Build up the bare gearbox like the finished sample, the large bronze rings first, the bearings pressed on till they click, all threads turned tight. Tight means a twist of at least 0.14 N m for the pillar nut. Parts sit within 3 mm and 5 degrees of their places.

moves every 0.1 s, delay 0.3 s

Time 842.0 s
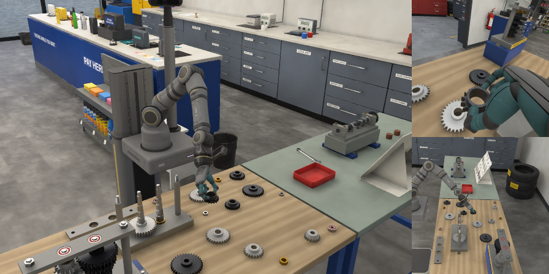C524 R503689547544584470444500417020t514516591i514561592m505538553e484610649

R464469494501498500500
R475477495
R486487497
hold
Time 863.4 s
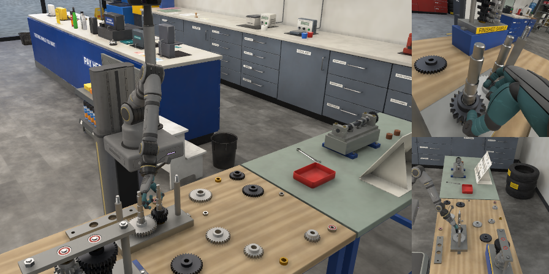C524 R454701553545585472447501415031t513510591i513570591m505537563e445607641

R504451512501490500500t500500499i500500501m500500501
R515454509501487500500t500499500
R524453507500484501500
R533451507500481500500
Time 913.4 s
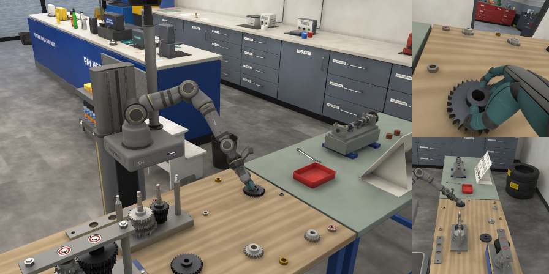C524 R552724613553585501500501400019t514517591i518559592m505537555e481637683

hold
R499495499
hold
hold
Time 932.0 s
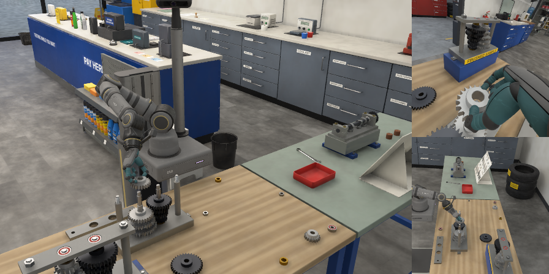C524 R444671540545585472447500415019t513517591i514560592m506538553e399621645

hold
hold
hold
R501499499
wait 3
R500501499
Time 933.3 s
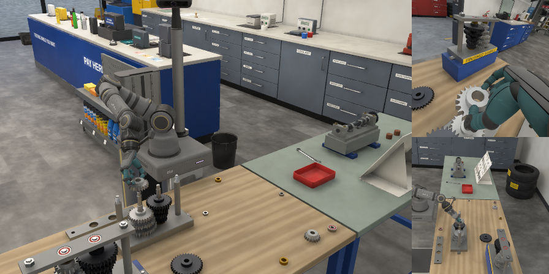C524 R443672539545585472447500415019t514517591i514560592m506538553e399621645

R500526500
R501527500
R501525500
R500521500
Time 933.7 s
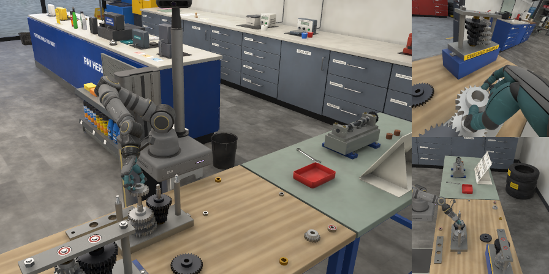C524 R443678539545585472447500415019t514517591i514560592m506538553e398623644

R500516500
R500511500
R501507500
R501504499
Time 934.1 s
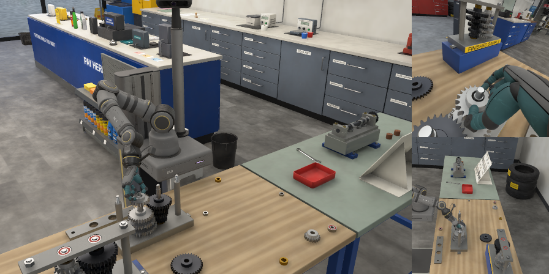C524 R443688539545585472448500415019t514517591i514560592m506538553e397626641

hold
R500500500
hold
hold
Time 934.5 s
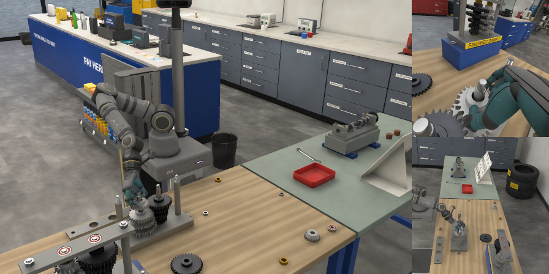C524 R443691539545585472448500415019t514517591i514560592m506538553e396628640

hold
R501500500
R501502500
R501505500
R500507500
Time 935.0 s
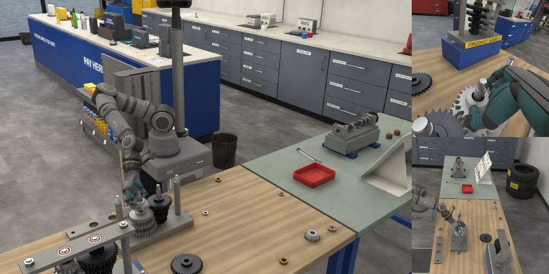C524 R443692539545585472448500415019t514517591i514560592m506538553e396628640

R500507500
R501507500
R501506500
R500504500
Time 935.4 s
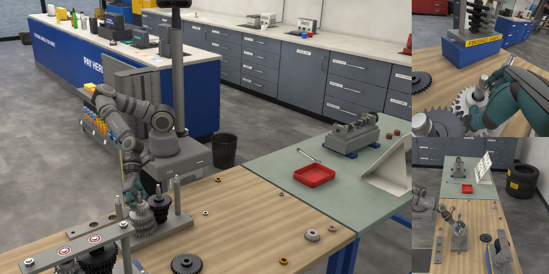C524 R443694539545585472448500415019t514517591i514560592m506538553e395629639

R500502500
hold
hold
R501500499t500508497i501491497
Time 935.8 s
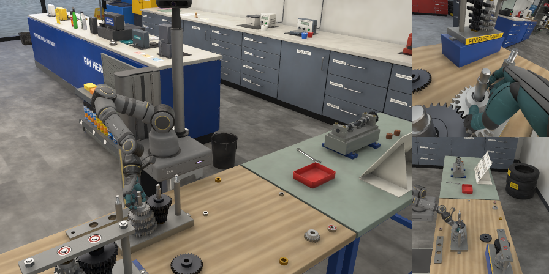C524 R443696539545585472448500415019t514517591i514560592m506538553e395631638

Rt500503499i500497499
Rt500499500i500501500
Rt500498500
Rt500497500i500502500
Rt500497500i500502500
Rt499495500i499507500m500500501
Rt498494500i499507499m500499505
Rt499496500m500498506
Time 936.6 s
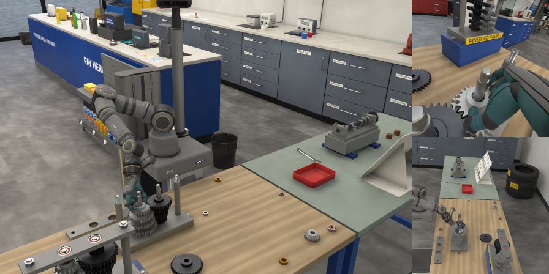C524 R443696539545585472448500415022t514515591i514562592m506538553e395631638

Rm500499506
R500500500m500500505
R499497501
R497492502m500500503
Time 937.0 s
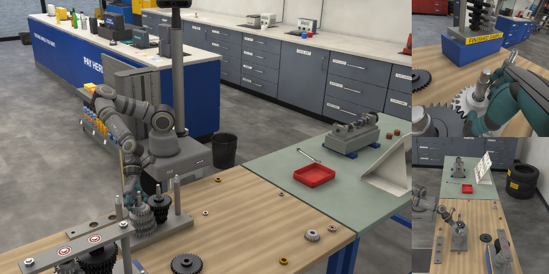C524 R443696539545585472448500415031t512509591i513569591m506536558e395631638

R494482503
R492472504500501500500t500502499i500497500
R496461502500503500500t500501500i500498500
R502455498500505500500t500505499i500495499m500500498
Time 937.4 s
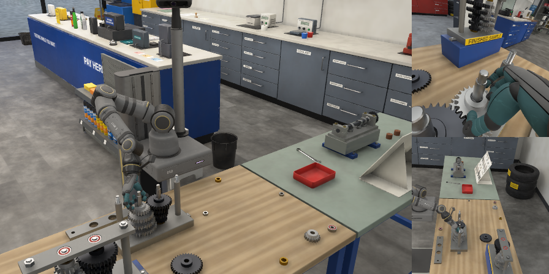C524 R442694540545585472448500415031t513509591i513569591m506536562e395631639

R513461490500508500500t500502500i500499500m500501500
R522474483500511500500t501505499i501495499m500500499
R531496476500514500500t501500500i500501501m500500501
R535515473500516500500
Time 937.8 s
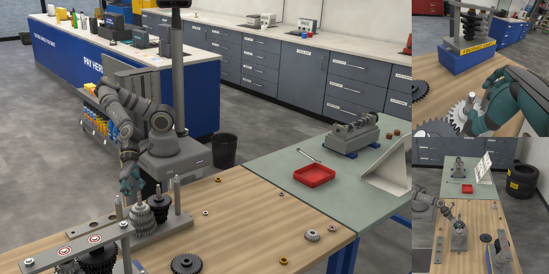C524 R441680540544585470444500417027t513512591i513566591m506536562e398623644

R539529470500517500500e526505436
R540536470500518501500e529515432
R541540469500518501500
R541541469499519500500
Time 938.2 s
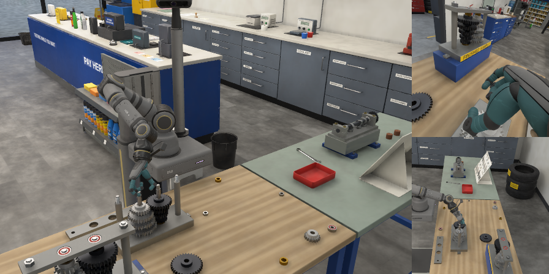C524 R452680532539585463430501428025t514513590i513566592m506536562e405618632

R541542469499519500500
R541541470499518501500
R538540472500517501500
R534535476500515501500
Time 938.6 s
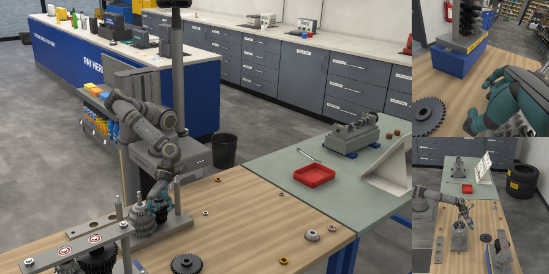C524 R466694520529585456416501446026t514513590i513566592m506536562e417625608

R526528482500512500500
R518519488500508500500
R509510494
hold
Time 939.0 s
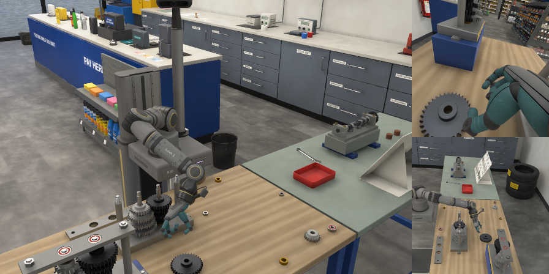C524 R479707510519585451407500464026t514513590i513566592m506536562e435638592

hold
hold
hold
hold
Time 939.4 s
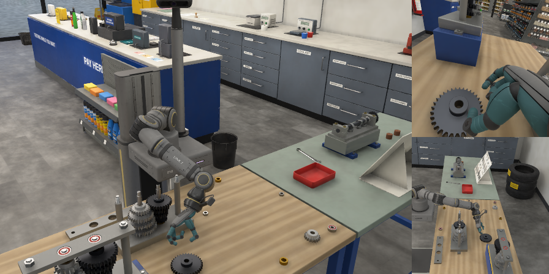C524 R482711508517585450405500469026t514513590i513566592m506536562e442644588

R499500499
hold
hold
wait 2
R500503499
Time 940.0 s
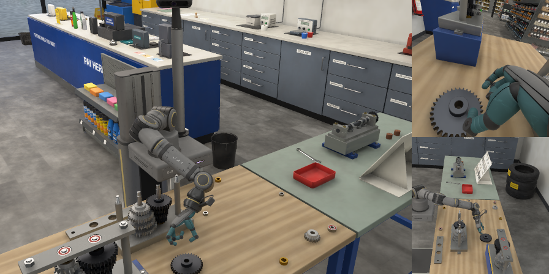C524 R482711508517585450405500469026t514513590i513566592m506536562e442644588

R501506497
R503512493500501500500
R504515490
R504519488
R504520488
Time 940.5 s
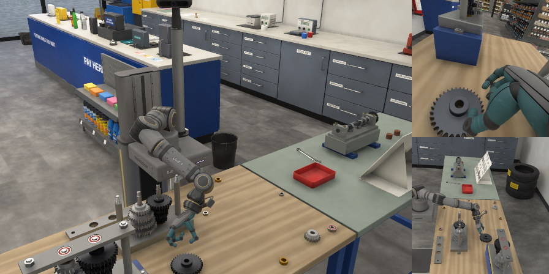C524 R482712507517585450405500469026t514513590i513566592m506536562e443645588

R504519489
R504516490
R503513492
R502511493
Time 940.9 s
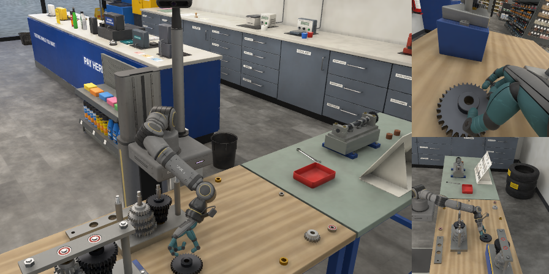C524 R484719503516585450405500470026t514513590i513566592m506536562e447650587

R501508496e509503499
R501505497
Rt500505500i500495500
R502505498500500500500
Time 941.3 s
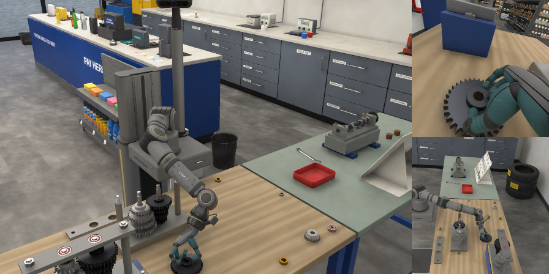C524 R485724500516585450405500470026t514513590i513566592m506536561e451655586

Rt500504500i500495500
Rt500497500i501495500
Ri501497500
Rt500506499i501492497m500500501
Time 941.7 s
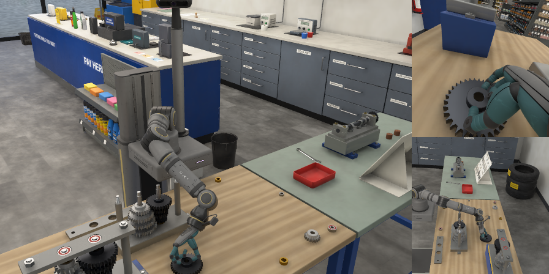C524 R484724500516585449405499470021t514516591i514562592m506536560e453655586

Rt501516496i503485493m500500499
Rt502522493i504480489m500500498
Rm500500498
Rt502523491i503478488m500500498
R501503499m500500498
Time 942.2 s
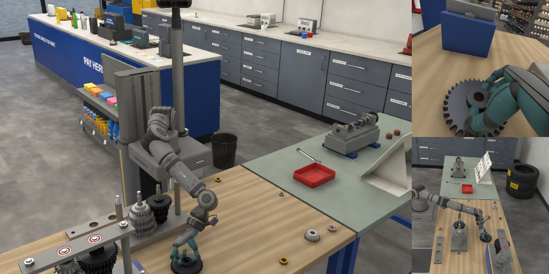C524 R484724500515585449405499470020t513516591i515559591m506537559e453655586

R501502499m500500498
R501500499m500500498
R501498499
R501495499m500500498
R500490500t501520492i501479489
R500487500t502522490i502478487m500501498
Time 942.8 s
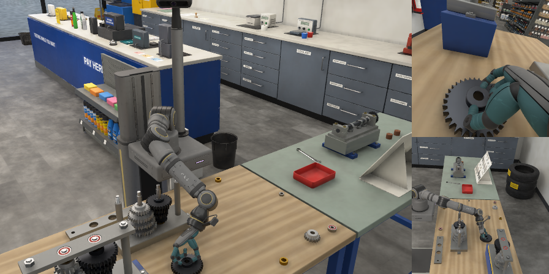C524 R485724500516585449405500470019t515517591i517560592m506537555e453655586

R499486500i501478487
hold
R500493501
R500494502
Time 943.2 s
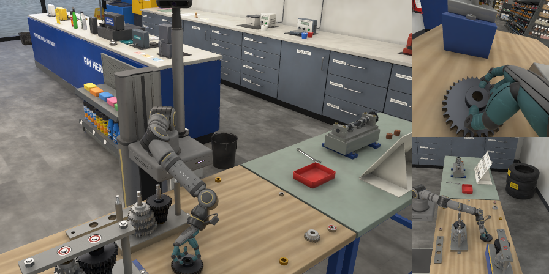C524 R485722500516585450405500470019t513517592i520559592m506537553e452654586

hold
hold
hold
hold
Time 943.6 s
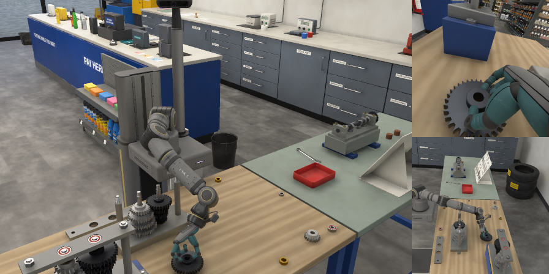C524 R485720499516585450405500470019t514517592i514559592m506538553e452652586

R499490500500498500500
R499482500500496500500
R498466499500493500500
R497454499500491500500
R497441499500488500500
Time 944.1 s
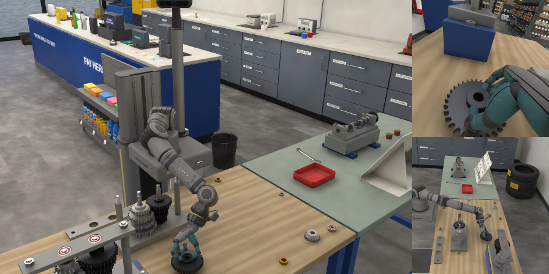C524 R485719499516585450405500468019t514517592i514559592m506538553e451652586

R497435499500486500500
R497432499500485500500
R496433500500485500500
R495440508500484500500
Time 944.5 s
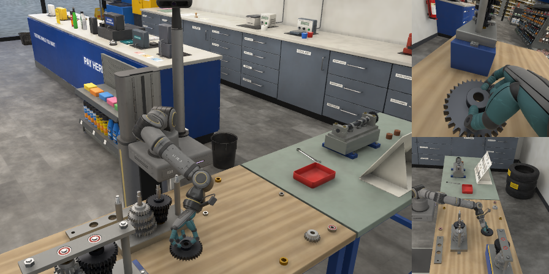C524 R484703499522585452410500457019t514517592i514559592m506538553e445643588

R493449518500483500500
R489462533500481500500
R486473545500479500500
R485483552500479500500
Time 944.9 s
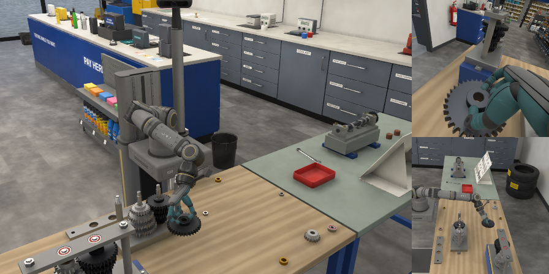C524 R483681500531585457419500441019t514517592i514559592m506538553e437631594

R486488551501481500500
R490492540501485500500
R493494528501490500500
R497496514
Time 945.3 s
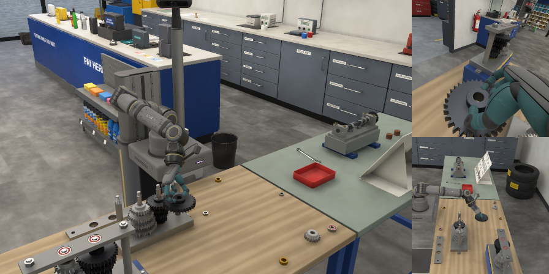C524 R479672516541585466437499423019t514517592i514559592m506538553e422621607

hold
R500498501500499500500
hold
hold
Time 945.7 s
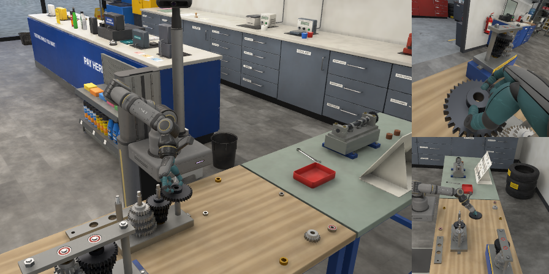C524 R476670525544585471446499416019t514517592i514559592m506538553e414618617

B499500500
B491500500
B476500500
B461500500
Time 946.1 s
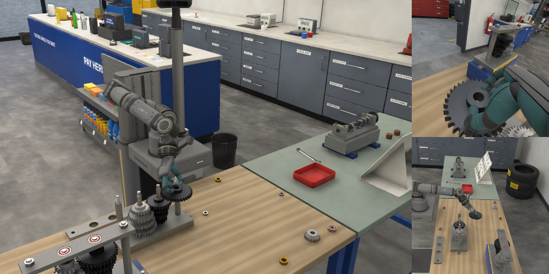C524 R476670525544585471447499415019t514517592i514559592m506538553e414618618

B451500500
B447500500
B451500500
B461500500
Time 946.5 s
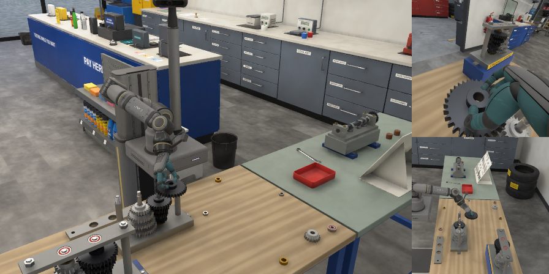C524 R470671535544585471446499416019t514517592i514559592m506538553e409618625

B477500500
hold
hold
Rt501522489i504478489
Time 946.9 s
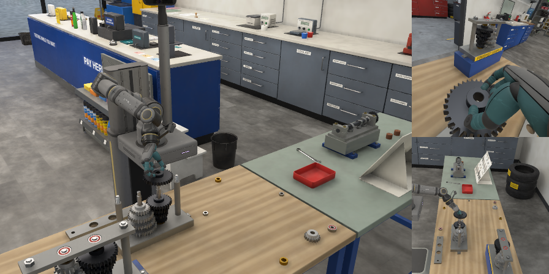C524 R458670551544585471446499416019t514517592i514559592m506538553e397618641

hold
hold
hold
Ri502477487
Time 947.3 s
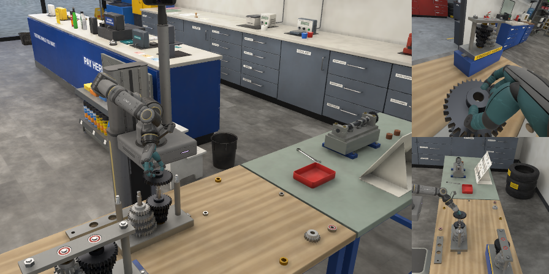C524 R458671550544585471447499415019t513517592i515560593m506538553e396618643

hold
hold
R500500501
R500502500
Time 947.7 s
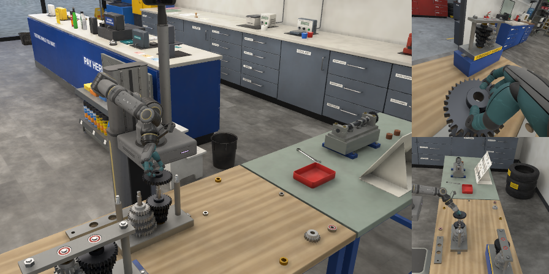C524 R458670550544585471447499416019t512518592i515560593m506538553e396618643

R500507500
R500512500
R500517501
R500520501
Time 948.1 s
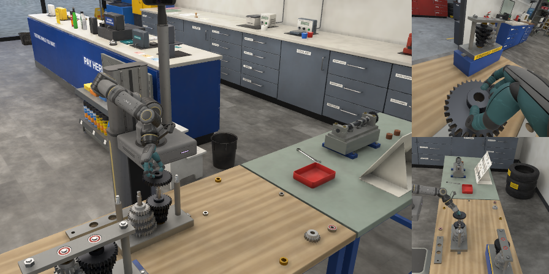C524 R458671550544585471447499416019t512518592i514560593m506538553e396618643

R500519501
R500518500
R500515501t504522489
R500516501
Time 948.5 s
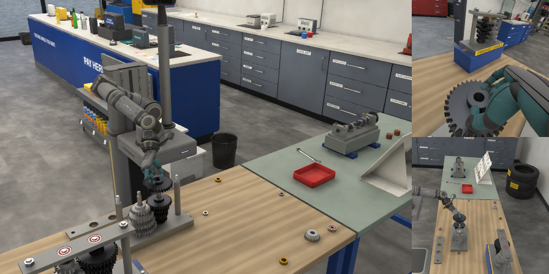C524 R458678550544585471447499416019t512518592i514560593m506538553e396619641

R500513501
R500511501
R500510501
R500508501
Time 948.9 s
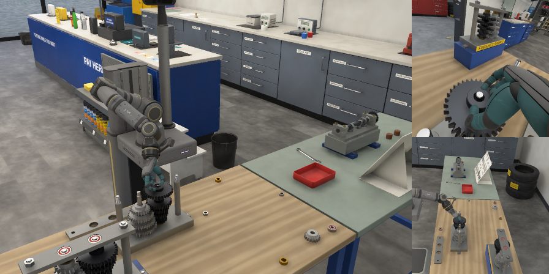C524 R458685550544585471447499415019t513518592i514560593m506538553e395622639

R499506501
R500503501
R500500501
hold
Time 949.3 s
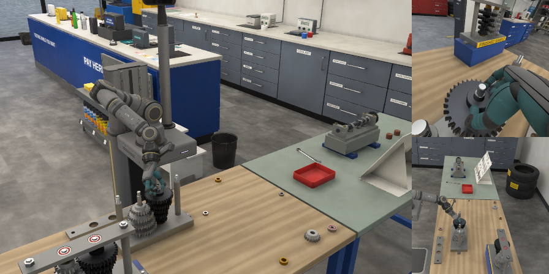C524 R458689550544585471447499415019t513518592i514560593m506538553e395624637

hold
R500501501t501512496i502487495
Rt499500500i500499500
Rt500499500i500501500
Rt500498500i500502500
Rt500497500i500502500
Rt499497500i499502500
Rt497493500i499508499m500499504
